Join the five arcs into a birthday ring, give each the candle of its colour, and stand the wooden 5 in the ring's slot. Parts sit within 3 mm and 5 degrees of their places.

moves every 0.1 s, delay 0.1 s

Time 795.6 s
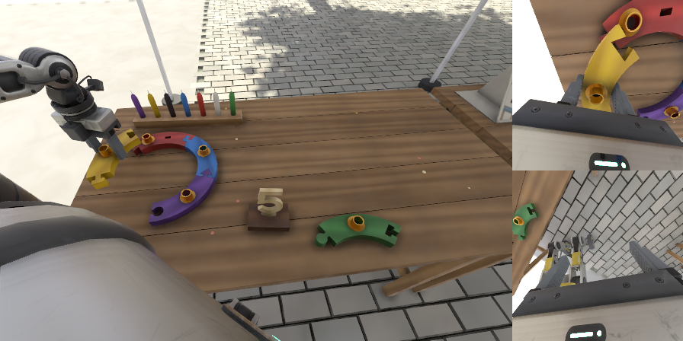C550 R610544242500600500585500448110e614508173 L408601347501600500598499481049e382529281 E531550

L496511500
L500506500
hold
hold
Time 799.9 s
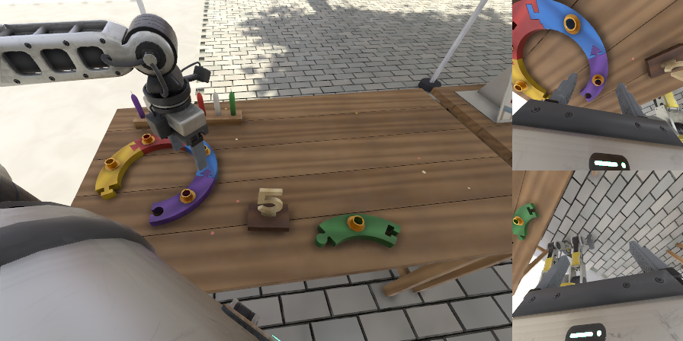C550 R610544242500600500585500448110e614508173 L469584329500600500573500431071e397528309 E531550

L558492484500516500500
L559493483500516500500
L559493483500516499500
L559493483500516499500e562492525
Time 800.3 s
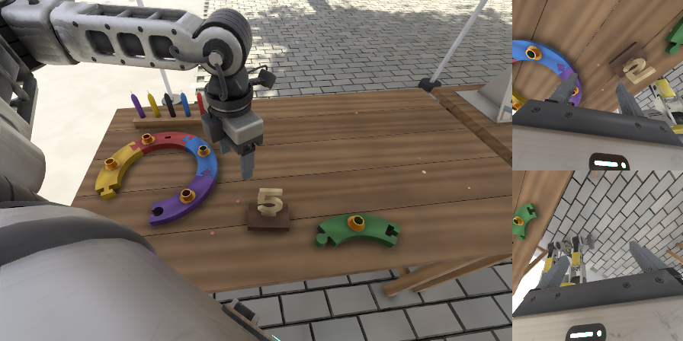C550 R610544242500600500585500448110e614508173 L494580322499600500554500416071e419524328 E531550

L558493483500516499500e563490518
L558493483500516500500
L558493483500516500500
L559494483500516499500
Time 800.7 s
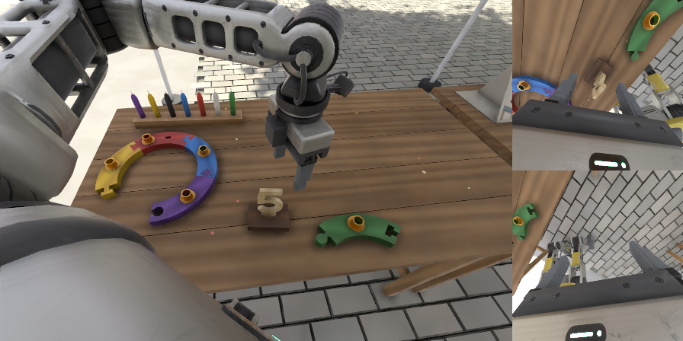C550 R610544242500600500585500448110e614508173 L519577315499600500533500406071e447521336 E531550

L559498483500516499500
L558506483500516499500
L555516484500515499500
L545529487500512499500
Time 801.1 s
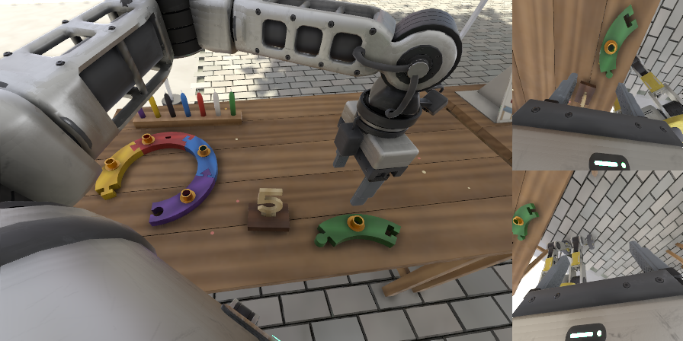C550 R610544242500600500585500448110e614508173 L547579307500600500508500400071e479522332 E531550

L533539491500509499500
L519541496500505499500
L508536499500502500500
L502526501500501500500
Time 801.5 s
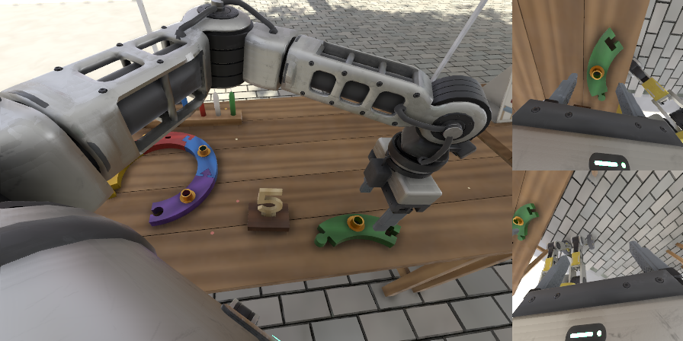C550 R610544242500600500585500448110e614508173 L556595304499600500499500400071e489531328 E531550

L501516500
L500508500
hold
hold
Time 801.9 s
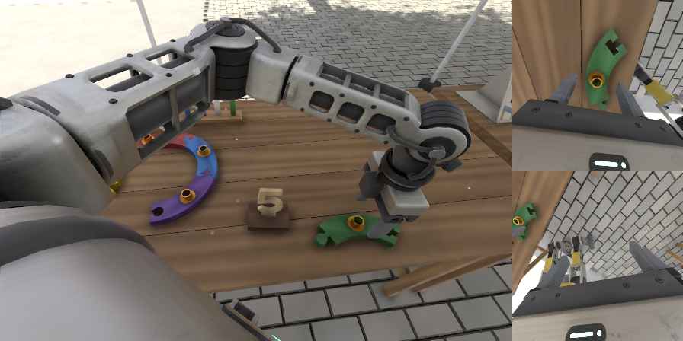C550 R610544242500600500585500448110e614508173 L556600304500600500498500400071e489533328 E531550

hold
L499506500
L499514500
L500523500
L500528500
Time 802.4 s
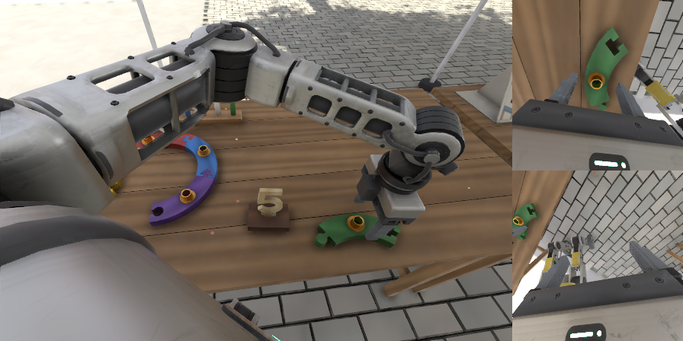C550 R610544242500600500585500448110e614508173 L556602304500600500498500400071e489535328 E531550

L500524500
L500515500
L500507500
hold
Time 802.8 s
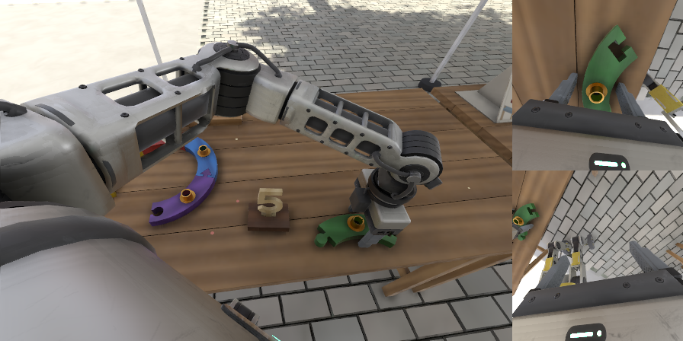C550 R610544242500600500585500448110e614508173 L556612304500600500498500400071e490540327 E531550

L500500500
L500500500500499499460
L500500500500499499460
L500500500500500500460
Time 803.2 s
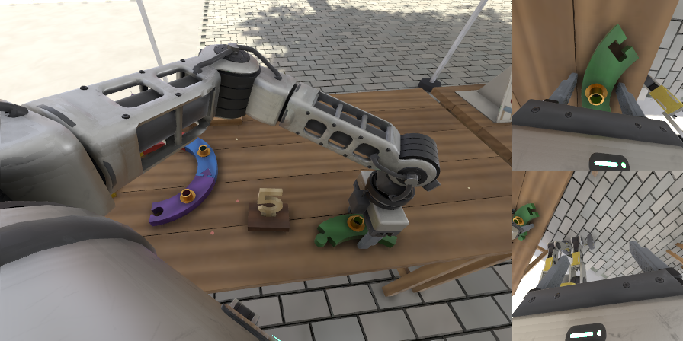C550 R610544242500600500585500448110e614508173 L556612304500600500499500400063e490540327 E531550

L500500500500500500490
L500500500500500500490
L500500500500500500490
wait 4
L500494500
L500486500
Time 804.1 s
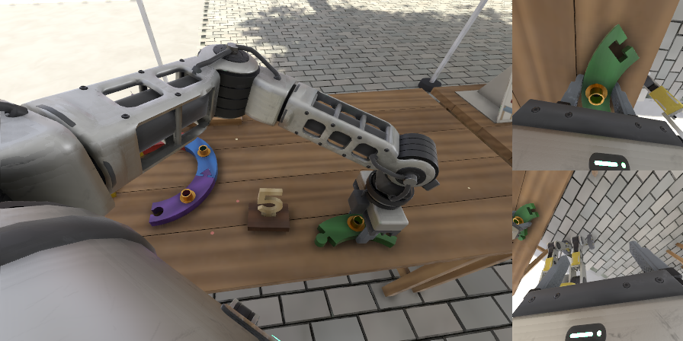C550 R610544242500600500585500448110e614508173 L556612304501600500499500400049e490540327 E531550

L499473501500499500500e498481504
L496462502500498501500e496477505
L491452507500493501500e488474508
Re500500500 L485448512500488500500e481472510
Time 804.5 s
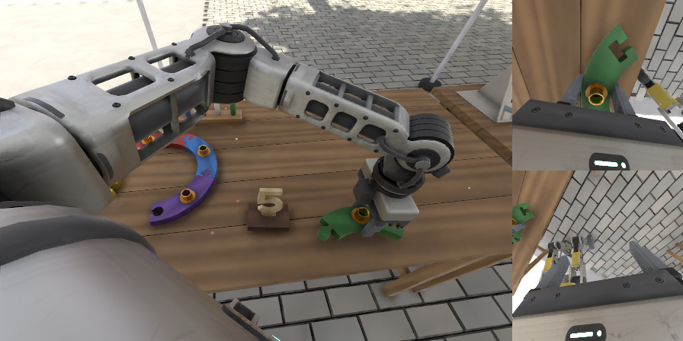C550 R610545242500600500585500448110e614508173 L555600304500600500501500400049e487531329 E531550

L474453519500480500500
L465462525500473501500
L459475529500468501500
L457487531500466500500
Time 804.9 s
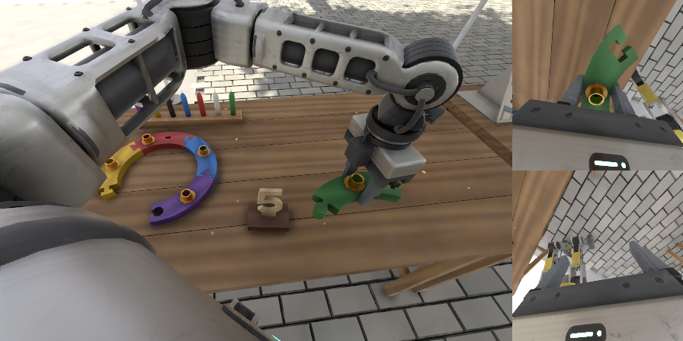C550 R610545242500600500585500448110e614508173 L545582312500600500528500404049e476523333 E531550

L455495530500465500500
L453498527500465501500
L450500523500465501500
L448500519500465500500
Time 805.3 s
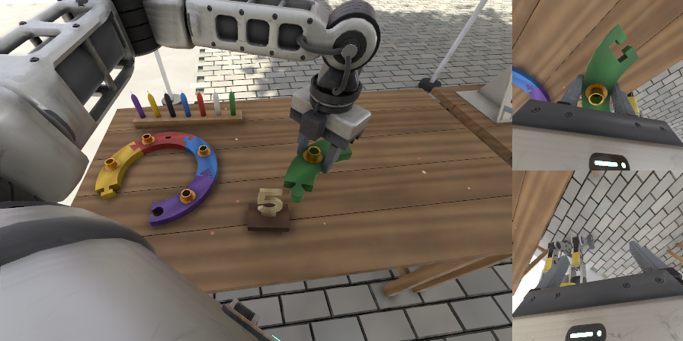C550 R610544242500600500585500448110e614508173 L523579325500600500576500435049e449522336 E531550

L445499514500465500500
L443499510499466501500e443499485
L441499505499466501500
L440499500500467501500
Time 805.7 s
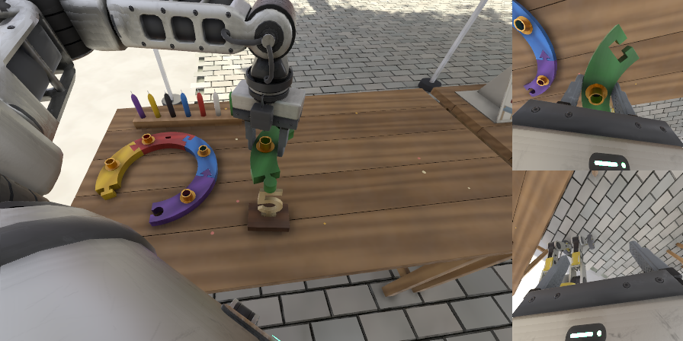C550 R610544242500600500585500448110e614508173 L500579331501600500598499481049e424522330 E531550

L440499495500469501500
L440499492500470500500
L441499489500471500500
L441499486500472501500
